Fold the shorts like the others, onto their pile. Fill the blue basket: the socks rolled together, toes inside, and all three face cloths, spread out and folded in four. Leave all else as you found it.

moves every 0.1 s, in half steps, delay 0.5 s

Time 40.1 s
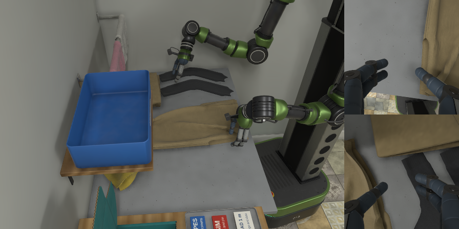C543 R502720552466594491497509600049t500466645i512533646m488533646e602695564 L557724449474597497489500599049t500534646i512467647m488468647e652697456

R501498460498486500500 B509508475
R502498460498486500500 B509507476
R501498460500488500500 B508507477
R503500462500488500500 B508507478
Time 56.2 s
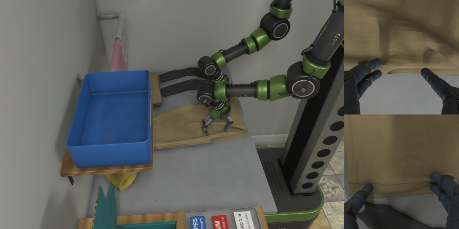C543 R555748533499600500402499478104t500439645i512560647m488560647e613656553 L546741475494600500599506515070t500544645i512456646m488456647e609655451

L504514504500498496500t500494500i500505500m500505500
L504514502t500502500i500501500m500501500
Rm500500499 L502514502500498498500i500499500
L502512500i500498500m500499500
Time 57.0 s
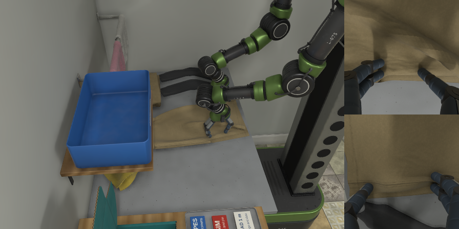C543 R555748533500600500402500478104t500439646i512560647m488560647e613656553 L548746477500600500598500518060t500539645i512462647m488461647e606654452

hold
hold
R502502504
R503502506 Lm500498500
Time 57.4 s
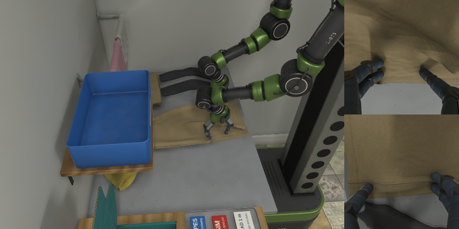C543 R555748533500600500402500478104t500439646i512560647m488560646e613656553 L548748477500600500598500518063t500541645i512461646m488461646e605654452

R503502508500498500500 Li500498500
R503502510500496500500
R501502514500494500500i500496500 Lt500501501
R502502516500492500500t500500499m500500499 Lm500498501
R502502518502492500500i500497500 Li500498501
R502502516502492500500
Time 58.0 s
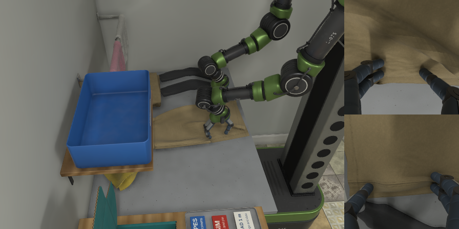C543 R555748534500600500402500478103t500439646i512559647m488560647e613656553 L548748477500600500598500518063t500541645i512461646m488461646e605654452

R502502516502492500500t500499500i500499500m500501500 Lt500502500
R502502516 Lm500497501
R501502514500494500500i500499501 Li500497500m500497500
R501502512500494498500i500499501
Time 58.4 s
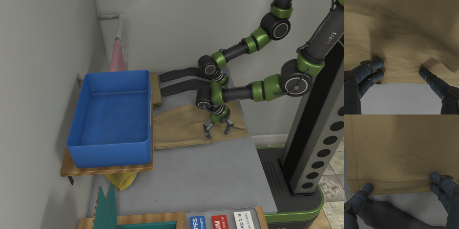C543 R555748536500600500403499475102t500439645i512558647m488559646e614656553 L548748477500600500598500518063t500541646i512460646m488461647e605654452

R501502508
hold
hold
R502502504502500500500 Lt500502499m500497500
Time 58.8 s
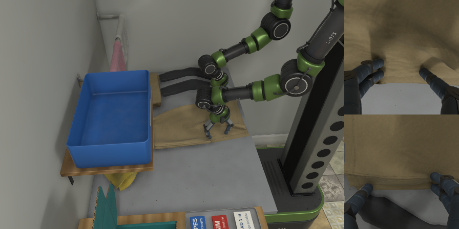C543 R555748538499600500404499471104t500438645i512559646m488561646e614656553 L548748477500600500598500518063t500541646i512461647m488461647e605654452

hold
R502502502
Lt500502500
R500498502t500502500m500498500 L500498500t500503500i500496500m500496500
R500492500500502500500i500497500 L500492500500500502500i500495501m500495501
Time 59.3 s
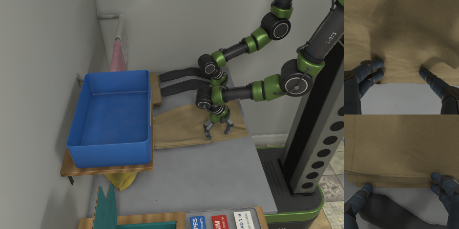C543 R554748539500600499405500468105t500438645i512560647m488561646e614656553 L548748477500600500598500518063t500541646i512460647m488460647e605654452

R500482500500502502500t500503501i500498501m500498501 L498482498500500504500t500503501i500494501m500494501
R498472498500502504500t500508501i500495501m500494501 L498472498501500506500
R496468496501502506500t500502500i500499500m500498500 L496466498501500506500i500499500m500496500
R493468495501504508500t500506500i500496500m500495500 L496468498499500506500t500499500i500499499m500499499
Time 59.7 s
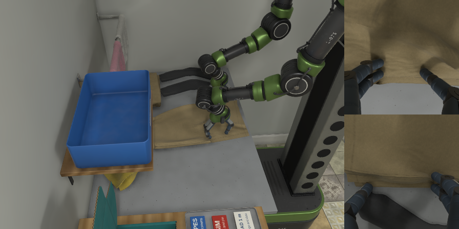C543 R554748539499600500405499468105t500439645i512560647m488560646e614656553 L548748477500600500598500518065t500542645i512460646m488460646e605654452

R489478491t500501500i500499500m500498500 L492478497t500494499i500503499m500504499
R478486486498506504500t500504500i500498500m500497500 L484488498500502502500t500490499i500506499m500508499
R464494482498508500500t500509500i500494500m500494500 L476494497500504500500t500493500i500505500m500506500
R447498475500512500500t500501500i500501500m500499500 L468498497500504500500t500500501i500501500m500501500
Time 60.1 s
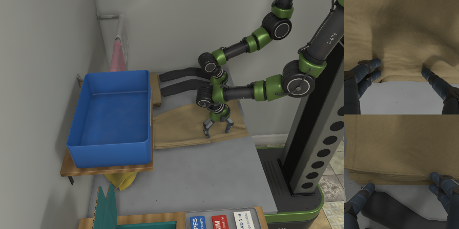C543 R554744539498600500405498469095t500444646i512557647m488556647e616657554 L547744477497600500598503518074t500545646i512455647m488454647e608654451

R432500469500512500500t500505500i500496500m500495500 L461500496500504500500t500508500i500496500m500495500
R422500464500512500500t500497500i500498500m500500499 L457500496500504500500t500510500i500494500m500494500
R418500462500512498500t500499500m500498500 L455500495500504500500t500508500m500495500
R420498464500512498500i500498500 L455500495500504500500m500497500
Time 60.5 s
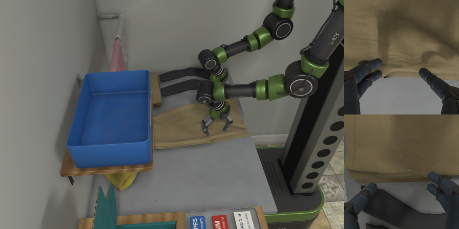C543 R551742537495600500404495472088t500449646i512554647m488553647e615656554 L545741477495600500598505517061t500537645i512459646m488460646e607654451

R426498467500512498500t500501500i500501500 L459500496500504498500t500503500i500497500m500497500
R439500472498510500500t500506500i500498500m500496500 L468500497
R452502479498508500500t500502500m500499500 L476502499500502498500
R466508485498506498500t500504500i500497500m500496500 L484506500500502498500
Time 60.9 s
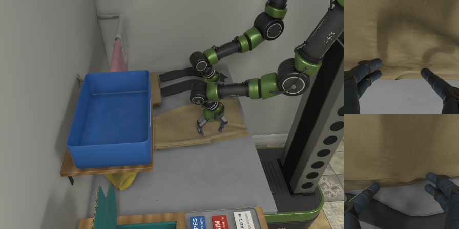C543 R539742532496600500402496478084t500450646i512551647m488550646e602654550 L538742476496600500599504515074t500546646i512455647m488455646e600652453

R477512490500506496500t500498500m500501500 L490512499500502498500
R483520494 L492518499500502496500
R487520495500504496500t500498500m500501500 L494522499
R490518497 L496520500500500496500
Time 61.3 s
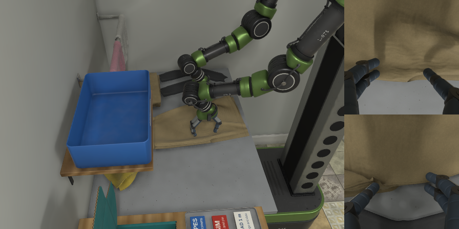C543 R528742527497600500401497484079t500452646i512550647m488548647e588650546 L532742475497600500599503513079t500549646i512452647m488452646e593649454

R494512499500502498500 L500514500
hold
R502502500
L502498500
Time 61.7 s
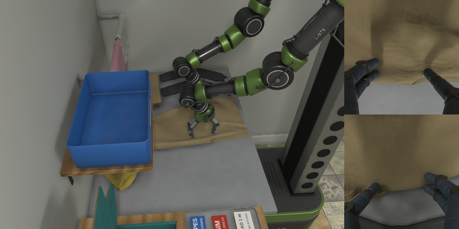C543 R524745526499600500401499487080t500451646i512548647m488548647e580645543 L530745475499600500599501512080t500549646i512452647m488452646e587647455

hold
hold
R502502500 L500502500
R502504500 L500504500
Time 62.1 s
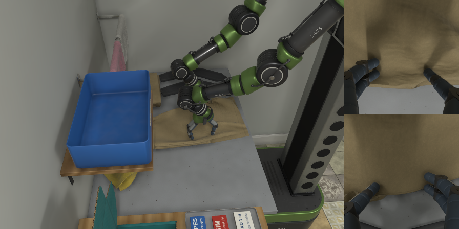C543 R523747526500600500401500488080t500451646i512548647m488548647e576643543 L530747475500600500599500513080t500549646i512452647m488452646e584645456

R502506500 L502506500
R502506500 L504508500
hold
hold
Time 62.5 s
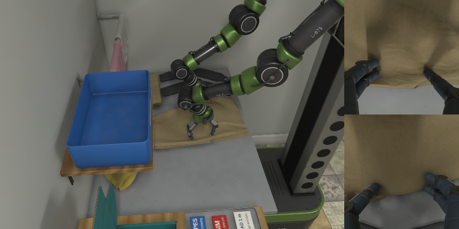C543 R523747526500600500401500488080t500451646i512548647m488548647e575643542 L529747475500600500599500513080t500549646i512452647m488452646e584645456

Ri500500499 L502502500
hold
Rm500501500
R504504500t500501500
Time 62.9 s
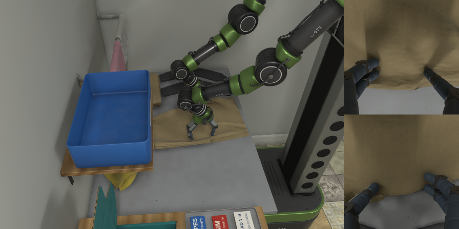C543 R523748526499600500401499488080t500450646i512548647m488548647e574642542 L529748475500600500599500513080t500549646i512452646m488452646e583644456

Ri500500501
hold
Rt500502500i500500501 Lm500500501
Rt500503500i500497501m500498500 Lt500497500i500502500m500502500
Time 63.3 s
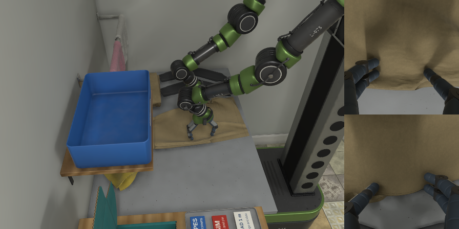C543 R523748526500600500401500488080t500450646i512548646m488548647e573641542 L529748475500600500599501513080t500549645i512452646m488452646e582644456

Rt500508500i500493500m500494500 Lt500493500i500506500m500506500
Rt500513500i500489500m500490500 Lt500489500i500509500m500509500
Rt500513500i500489500m500491500 Lt500489499i500509500m500509500
Rt500513499i500488500m500490499 Lt500488499i500510500m500511500
Li500508500
Rt500505500i500493500m500496500 Lt500496500m500506500
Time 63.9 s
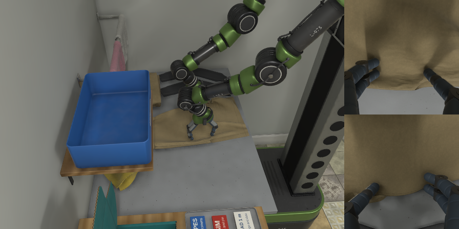C543 R523748526499600500401499488078t500452645i512547646m488546647e573641542 L529748475499600500599501513077t500547645i512453646m488453646e582644456

Rt500499500i500498500m500501500 Lt500502501i500501500m500501500
Rt500494501i500503501m500505501 Lt500506501i500497500m500497500
Rt500493501i500504501m500506501 Lt500507501i500496500m500496500
Rt500493501i500505501 Lt500507500i500496500m500496500
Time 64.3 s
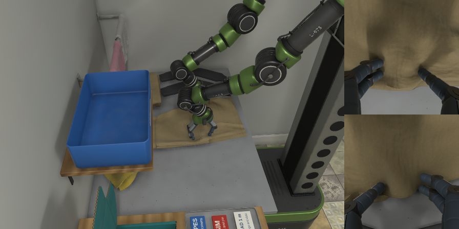C543 R523748525499600500401499488056t500464645i512538646m488536646e573641542 L529748475499600500599501513057t500536645i512462646m488462646e582644456

Rt500494500i500505500m500504500 Lt500506500i500496500m500496500
Rt500495500i500505500m500504499 Lt500505500
Rt500495500i500505500
Rt500503500i500498500m500498500 Lt500497500i500502500m500502500
Rt500508500i500494500m500494500 Lt500491499i500506500m500506500
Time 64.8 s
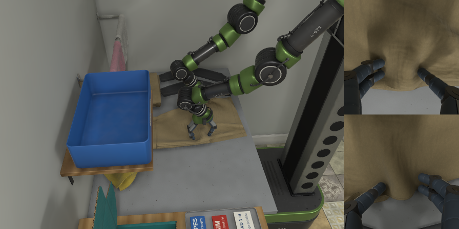C543 R523748525499600500401499488060t500461645i512538646m488539647e573641542 L529748475499600500599501513061t500539645i512461646m488461646e582644456

Rt500513499i500490500m500490500 Lt500486499i500510500m500510500
Rt500514498i500489499m500490499 Lt500486498i500511499m500511499
Rt500514498i500488499m500489499 Lt500487498i500512499m500512499
Rt500509499 Lt500493499
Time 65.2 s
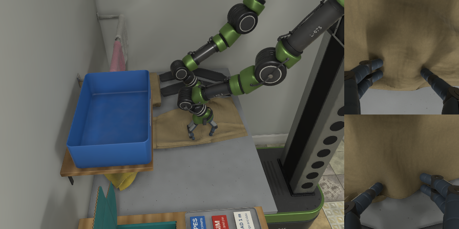C543 R523748525499600500401499488068t500457645i512541646m488542646e573641542 L529748475500600500599500513068t500544645i512459646m488459646e582644456

Rt500504500i500494500m500496500 Lt500497500i500505500m500505500
Rt500497501i500500501m500502501 Lt500503501i500499500m500500501
Rt500492502i500505501m500506501 Lt500507502i500494501m500495501
Rt500491502i500506501m500507501 Lt500508502i500493501m500494501
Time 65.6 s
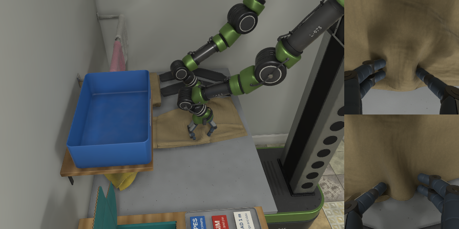C543 R523748525499600500401499488048t500468644i512534646m488533646e573641542 L529748475499600500599501513047t500531644i512467646m488467646e582644456

Rt500491502i500507502 Lt500508501i500493501
Rt500492501m500505500 Lt500507501i500494501m500495501
Rt500493501i500505501 Li500495501m500496500
Ri500505501 Lt500504501m500496500
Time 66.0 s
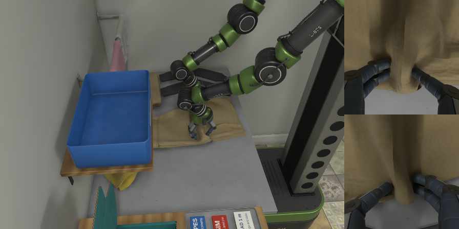C543 R523748525499600500401499488039t500473644i512529645m488529646e573642542 L529748475499600500599501513039t500528644i512472645m488471646e582644456

Rt500502500i500499500m500499500 Lt500498500i500501500m500502500
Rt500508499i500494500m500494500 Lt500491498i500506499m500507499
Rt500514497i500490498m500489498 Lt500485496i500511498m500512498
Rt500517496i500487498m500487498 Lt500483496i500513498m500513498
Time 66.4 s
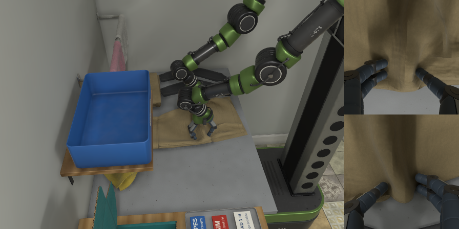C543 R523748525499600500401499488052t500465645i512533646m488535646e573641542 L529748475500600500599500513052t500536645i512466646m488466647e582644456

Rt500511498i500490499m500491499 Lt500490498i500509499
Rt500504500i500494500 Lt500496500i500505500m500506500
Rt500500501i500498500m500499500 Lt500501501i500501500m500502500
Rt500496502i500502501m500503501 Lt500505502i500498501m500497501
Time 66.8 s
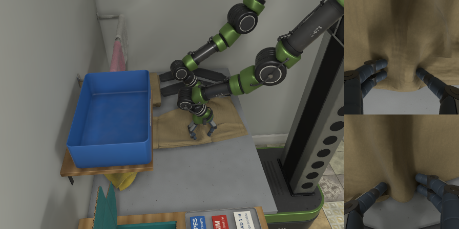C543 R523748525499600500401499488044t500470644i512530646m488531646e573641542 L529748475500600500599500513043t500530644i512470646m488470646e582644456

Rt500492502i500506501m500506501 Lt500508503i500494502m500494502
Rt500490503i500507502m500507502 Lt500509503i500493502m500493502
Rt500490502i500508502 Lt500508501i500493501m500493501
Rt500491502i500507502m500504501 Lt500507501i500494501m500493501
Rt500492501i500506501m500503500 Li500495501m500494501
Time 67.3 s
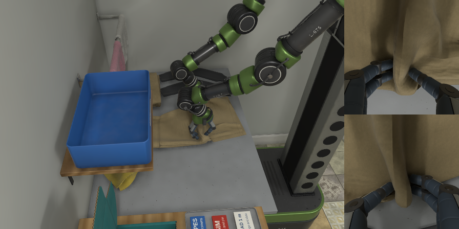C543 R523748525499600500401499488027t500479643i512523645m488523645e573642542 L529748475500600500599500513027t500521643i512477645m488478645e582644456

Ri500506501 Lt500504501i500496501m500495501
Rt500502500i500500501m500498500 Lt500498500i500501500m500501500
Rt500508499i500495500m500493499 Lt500492498i500506499m500506499
Rt500514497i500490498m500489498 Lt500486497i500510498m500510498
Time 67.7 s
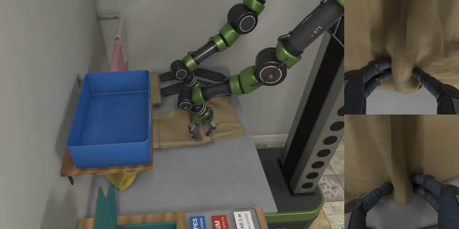C543 R523748525499600500401499488040t500472645i512527646m488529647e573641542 L529748475500600500599500513040t500530645i512472646m488472646e582644456

Rt500516495i500488497m500488497 Lt500486496i500511498m500511498
Rt500510497i500491498m500492498 Lt500491498
Rt500503500i500496500m500496500 Lt500497500i500504500m500504500
Rt500498502i500499501m500500501 Lt500501502
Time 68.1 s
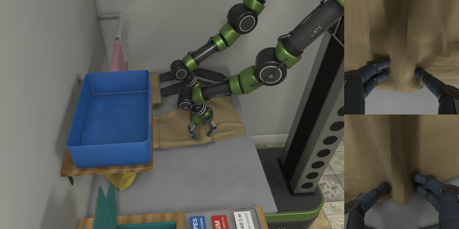C543 R523748525500600500401500488044t500469645i512529646m488530647e573641542 L529748475500600500599500513044t500531646i512471646m488471646e582644456

Rt500497502i500500501m500501501 Li500501501m500500501
Rt500495502i500503502m500504501 Lt500504501i500498501m500497501
Rt500492502i500505502m500506501 Lt500506501i500496501m500495501
Rt500492502i500506502m500506501 Lt500507501i500495501m500494501
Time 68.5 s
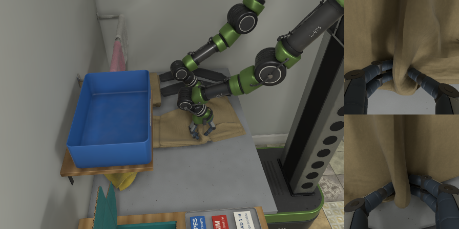C543 R523748525500600500401499488018t500483642i512519644m488519644e573641542 L529748475500600500599500513021t500518642i512480645m488480645e582644456

Rt500492502i500507502 Lt500506501i500495501m500494501
Rt500493502i500507502m500503501 Lt500505501i500495501m500495501
Rt500500501i500501501m500500501 Lt500499500i500500501m500500501
Rt500505500i500497500m500496500 Lt500494499i500504500m500504500
